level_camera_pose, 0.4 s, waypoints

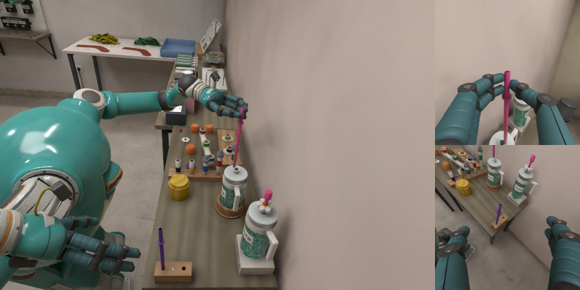R -164 413 266, 61 67 43, 72 -25 -65, 126, tips 0 -75 146, 12 74 147, -12 74 147. L 94 325 632, 71 3 -71, -71 0 -71, 5, tips 0 11 145, 12 -12 146, -12 -11 147. Base. Camera 718, 5 57 82, 100 -9 0
R459603316561567543572475435126t500500500i500500500m500500500 L524581408571503429429500429005t500500500i500500500m500500500 B500500500

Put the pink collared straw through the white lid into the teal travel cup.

L527610407571507430430502429000t500491496i500507497m500510496
